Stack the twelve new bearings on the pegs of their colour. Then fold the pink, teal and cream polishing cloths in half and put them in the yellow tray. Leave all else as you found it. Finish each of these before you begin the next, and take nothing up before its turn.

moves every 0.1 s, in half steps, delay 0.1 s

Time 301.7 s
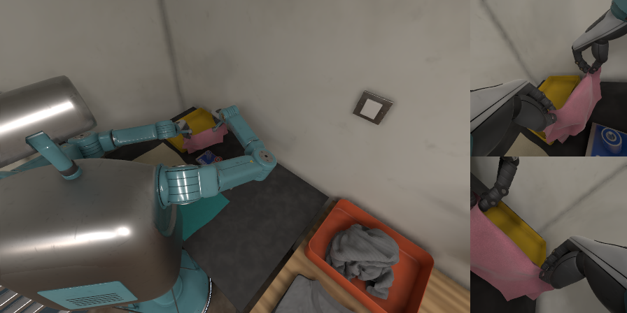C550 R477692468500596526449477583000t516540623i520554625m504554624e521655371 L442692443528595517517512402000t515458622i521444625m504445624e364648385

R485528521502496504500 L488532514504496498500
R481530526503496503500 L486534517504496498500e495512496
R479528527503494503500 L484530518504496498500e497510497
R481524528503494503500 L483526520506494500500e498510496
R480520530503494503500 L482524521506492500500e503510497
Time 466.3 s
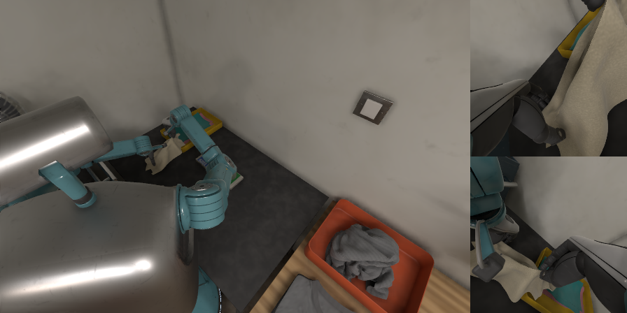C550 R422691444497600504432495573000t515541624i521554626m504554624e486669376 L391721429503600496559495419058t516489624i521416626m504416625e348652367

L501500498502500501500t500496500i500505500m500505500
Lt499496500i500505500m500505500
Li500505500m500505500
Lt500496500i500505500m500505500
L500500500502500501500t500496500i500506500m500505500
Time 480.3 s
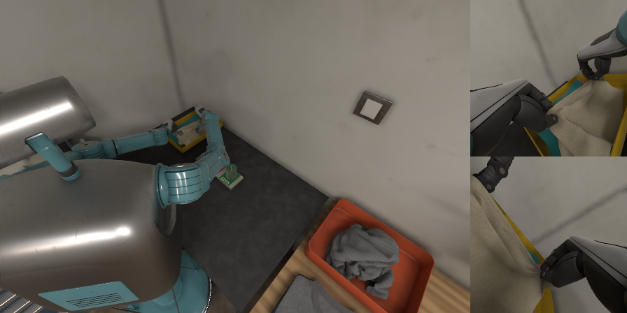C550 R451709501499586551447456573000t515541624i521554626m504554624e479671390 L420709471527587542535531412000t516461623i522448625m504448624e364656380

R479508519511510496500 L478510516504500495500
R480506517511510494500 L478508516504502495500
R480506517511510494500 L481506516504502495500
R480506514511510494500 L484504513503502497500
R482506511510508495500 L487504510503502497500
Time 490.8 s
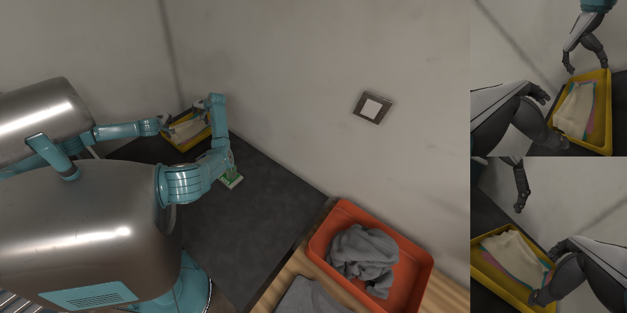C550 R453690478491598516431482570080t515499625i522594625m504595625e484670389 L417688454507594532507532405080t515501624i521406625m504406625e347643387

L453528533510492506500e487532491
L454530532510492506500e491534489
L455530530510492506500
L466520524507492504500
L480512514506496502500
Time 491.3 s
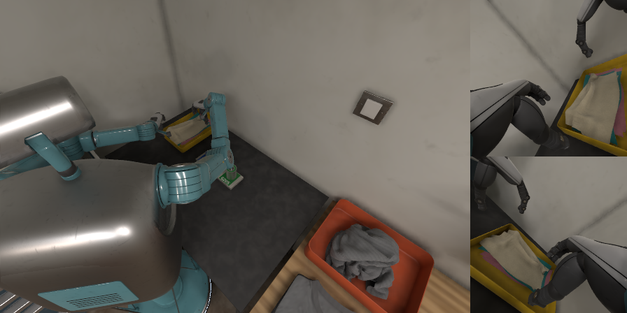C550 R453690478491598516431482570080t515499625i522594625m504595625e484670389 L404695463499591541512541409080t515501624i521406625m504406625e344649385

L492506506
L496502502
hold
L500500500
hold
Le503480508
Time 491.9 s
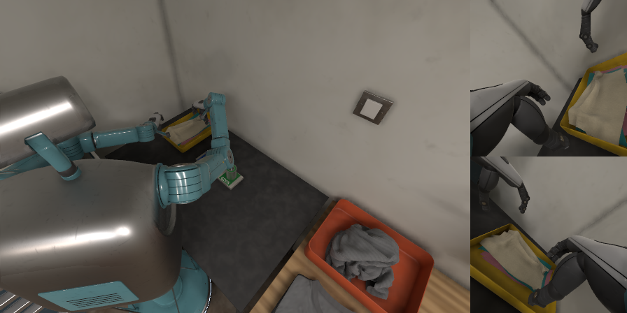C550 R453690478491598516431482570080t515499625i522594625m504595625e484670389 L402696464498590543513543410080t515501624i521406625m504406625e344650385

Le502460513
Le508452515
Le511452512
Le515452510
Le515462507
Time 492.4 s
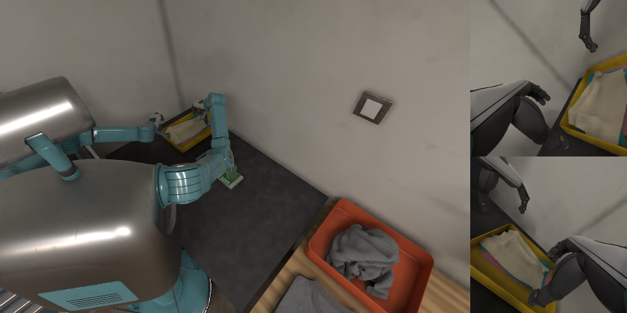C550 R453690478491598517431482570080t515499625i522594625m504595625e484670389 L402696464498590543513543411080t515501624i521406625m504406625e345641388

hold
hold
hold
R497502503501502498500t500502500i500498500m500498500 L500500503498498499500t500498500i500502500m500502500
R493504508506502500500t501503500m500499500 L502500504497498495500t500496500i500503500m500501500e497510500
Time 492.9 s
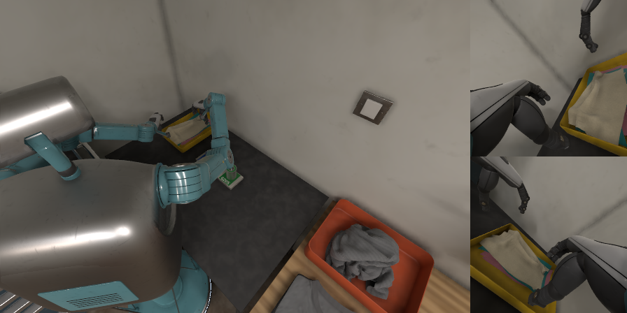C550 R453690479492598517432482571079t515500625i522594625m504594625e484670389 L402696465498591542513542410079t515500624i521406625m504406625e347637388

R488506516510506501500t500501500m500498500 L503500508496498489500t500498500m500502500e494518498
R485510524513508500500t500504500i500495500m500495500 L504502514497498485500t500495500i500505500m500505500e493522496
R480514530517510499500t500504500 L506502518497498482500t500495500i500505500e494526495
R480520533520512499500t500502500i500499500m500499500 L506508518497498479500t500495500i500505500m500505500e495532493
R480520533521514497500t500507500i500496500m500498500 L506508518498496477500t500495500i500504500m500505500e497534492
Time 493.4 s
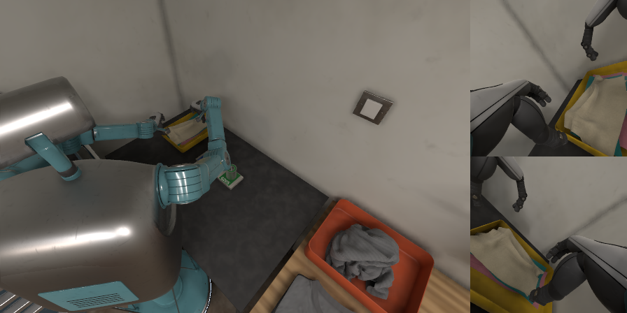C550 R449693486494595530437473573069t515504625i521589625m504589625e480673388 L404697468510591539521536409066t515494624i521413625m504412625e345643387

R481520531521514497500t500504500i500495500m500495500 L507510516498496477500m500501500e498536490
R481522531520514496500t500504500 L507512516500498479500t500499500i500502500m500502500e501536490
R484524531520514496500t500503500i500496500m500495500 L505512515500498479500t500496500i500505500m500505500e502534489
R487524528520514496500t500501500i500499500m500499500 L505514512503498479500t500496500i500505500
R488526526518516494500t500506500i500496500m500498500 L506516511503496479500t500496500i500505500m500505500
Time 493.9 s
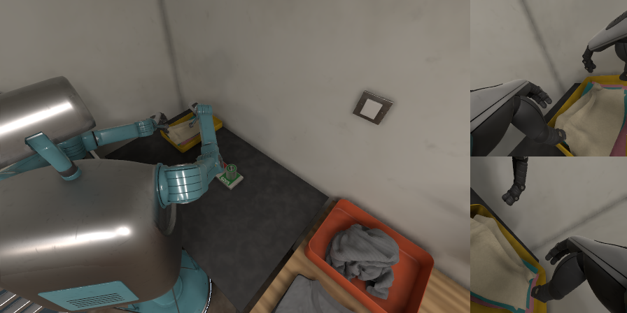C550 R445698494502589545445463575058t515510625i521583625m504584625e474676387 L406700472526589538529531409057t515490624i521418625m504417625e346650385

R488528526516516493500t500503500m500496500 L508520512501496480500t500496500i500505500m500505500
R491528526516516493500t500504500i500495500m500495500e477504499 L509522511503498481500t500496500i500505500m500505500
R495526522516514493500t500499500i499500500m500498500e479502500 L509524508504498483500t500496500i500505500m500505500
R494524516515512495500t500504500i500497500m500499500 L508520507503498484500t500496500i500505500m500505500
R495518512510508495500t500501500m500498500 L505514504502498489500t500496500m500505500
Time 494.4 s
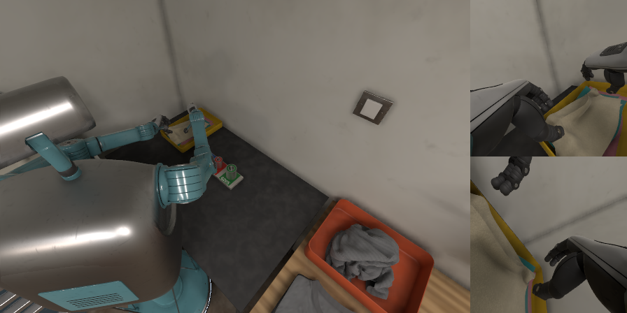C550 R443706501514581558453454576051t515514625i521579625m504580625e465677386 L409705475541582541537526411042t515483624i521426625m504425625e349657382

R496512507505504497500t500504500i500496500m500496500 L503510503501498493500t500496500
Ri500498500m500498500 L502506501t500499500m500501500
R500502500501502498500t500507499i500496499m500498499 Lt500496500i500503500m500501500
Rt500501500i500499500m500499500 Lt500498500i500501500
Rt500504500i500497500m500498500 Lt500497500i500502500m500501500
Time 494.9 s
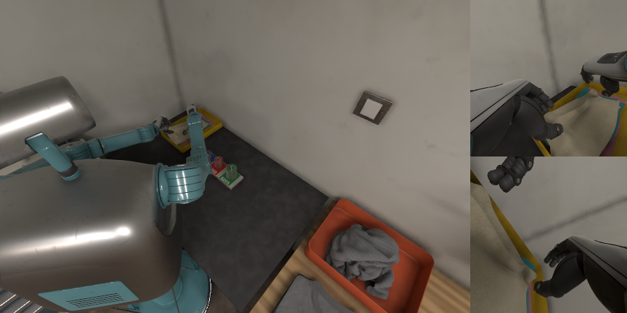C550 R443707502517579559454453576040t515520624i521574625m504576625e463677386 L410707475543580542539525411034t516478624i521430625m504429625e350658382

Rt500499500i500501500m500499500 Lt500499500i500499500m500499500
Rt500499500i500501500 Lm500499500
hold
R499502502 L500502500
R500506503 L499504502
R499510504 L500510503501500498500
R498514506498498499500 L500514503
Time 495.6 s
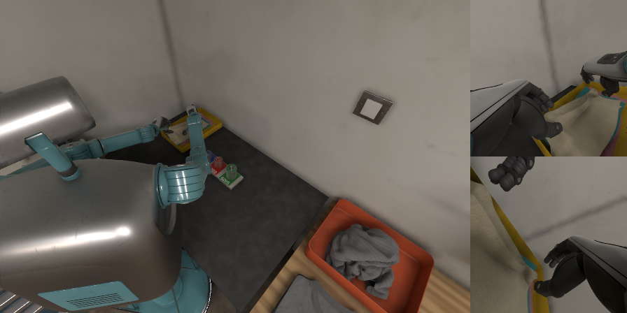C550 R443708503517579559454453576041t515519624i521575625m504575625e462677387 L410707476543580542539526411034t516478624i521429625m504428625e350658382

R495518509 L500518503500500497500
R497520510498500499500 L499520504
R494522510498500499500 L499522504500500497500
R494520510500500497500 L499520504
R495520509 L499518504
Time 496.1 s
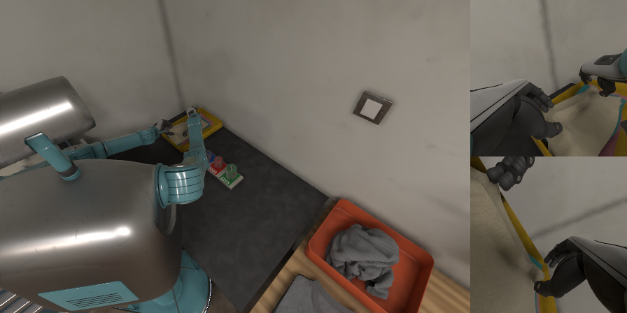C550 R441714506518579558453455576041t515519624i521575625m504575625e460672391 L410713477545579542539525411034t516478624i521429625m504428625e354660380

R498516506498500499500 L500516503500498497500
R499512504 L499512502
R497508503498498499500 L499508502
hold
hold
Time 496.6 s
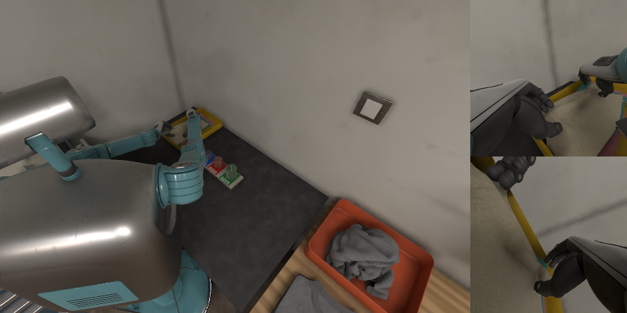C550 R441717507519579558452456576041t515519624i521575625m504575625e458668394 L409715477546578542540524412034t516478624i521429625m504428625e357661379

hold
Rt500502500i500498500m500498500 L499500502t500498500i500502500m500502500
R500502503t500504500m500499500 L497502503t500496500m500501500
Rt500502500m500499500 L499502504t499498500m500502500
R497502503t500505500i500496500m500496500 L496502505t500498500i500501500
Ri500496500 L497502503t500495499i500504500m500503500
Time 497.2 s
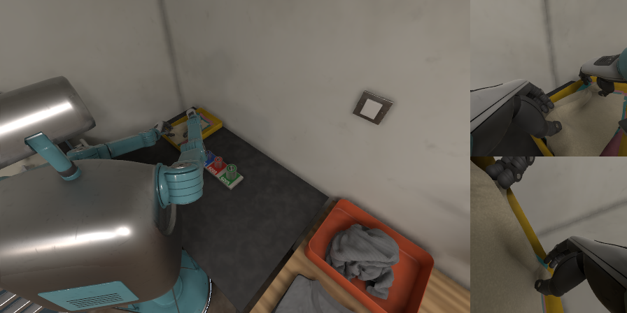C550 R441717507519579558452456576037t515521624i521573625m504574625e458667394 L409716478545578542540524412029t515475624i521431625m504430625e358661379

R497500503t500504500i500496500m500496500 L497504503t500495500i500505500m500505500
R497502503t500504500i500496500m500496500 L499504504m500505500
Ri500496500m500496500 Lt500499500i500501500m500501500
Ri500499500m500499500 L499500502t500495499i500504499m500502499
Rt500507498i500496499m500499499 Lt500491497i500507498m500503499
